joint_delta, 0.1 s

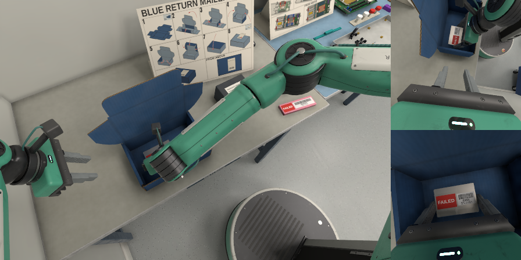R joints 74 -16 -109 57 -124 74 104, 630 182 19, 44 -15 -89, -31 -95 0, 100. L joints 89 49 -98 68 119 -81 -93, 679 351 193, -13 -42 -90, -95 31 -1, 40. Torso joints 687. Base. Camera 392 295 690, 29 -35 -89, -75 -66 2

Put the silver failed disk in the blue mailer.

R509503501516499510508495 L500500500500500500500500 B500500500
